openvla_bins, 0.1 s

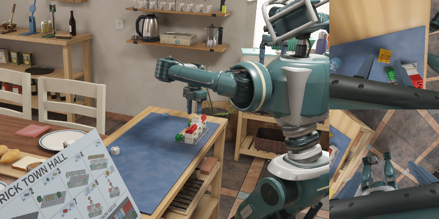R 484 -219 1794, -2 94 35, 89 -14 44, 110. L 138 17 1877, -2 94 34, 67 27 -69, 48. Base. Camera 722, 2 -94 -35

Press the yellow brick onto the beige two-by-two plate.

128 128 128 128 128 128 255 128 133 129 128 128 128 110 128 128 128
